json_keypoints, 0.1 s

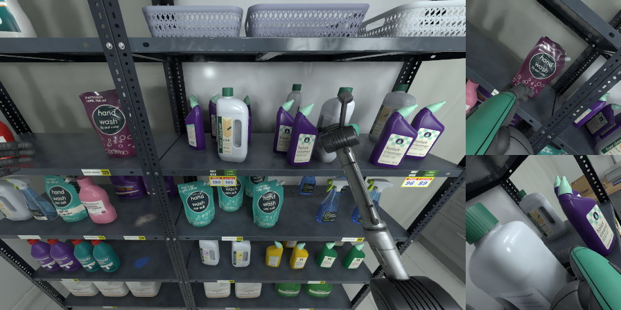R 646 -348 122, 97 4 -26, 4 -100 -1, 55, tips 14 12 125, 21 81 126, 3 82 126, -13 82 122, -28 81 109. L 332 389 155, 55 -79 -26, -82 -57 0, 96, tips 15 36 106, 21 -130 107, 4 -131 108, -13 -131 105, -30 -123 86. Base. Camera 95 0 299, 89 1 -46, 1 -100 0
{"right": {"points": [529.9, -353.5, 152.2, 644.1, -310.8, 121.8, 647.4, -385.5, 121.3], "thumb": [13.8, 11.7, 124.6], "index": [20.8, 81.2, 125.6], "middle": [3.4, 81.7, 125.5], "ring": [-13.1, 81.9, 121.5], "little": [-27.7, 80.9, 109.2]}, "left": {"points": [265.6, 484.1, 185.8, 284.5, 356.0, 154.4, 379.6, 422.4, 154.9], "thumb": [15.1, 36.4, 106.4], "index": [21.1, -130.2, 106.8], "middle": [3.8, -130.6, 108.3], "ring": [-12.7, -130.6, 104.6], "little": [-30.4, -122.7, 86.2]}, "base": [0.0, 0.0, 0.000]}

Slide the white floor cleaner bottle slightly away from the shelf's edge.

{"right": {"points": [527.4, -352.7, 156.0, 642.1, -317.2, 126.2, 644.8, -377.4, 125.8], "thumb": [17.7, 47.6, 116.0], "index": [20.9, 61.8, 122.7], "middle": [4.0, 69.9, 123.2], "ring": [-12.5, 77.5, 121.4], "little": [-26.8, 78.8, 109.4]}, "left": {"points": [263.9, 485.1, 185.8, 282.8, 357.0, 154.5, 378.0, 423.4, 155.1], "thumb": [14.3, 36.1, 106.1], "index": [21.0, -130.0, 107.7], "middle": [3.9, -130.7, 108.3], "ring": [-12.6, -130.8, 105.1], "little": [-30.9, -124.4, 83.8]}, "base": [0.2, -0.1, 0.000]}
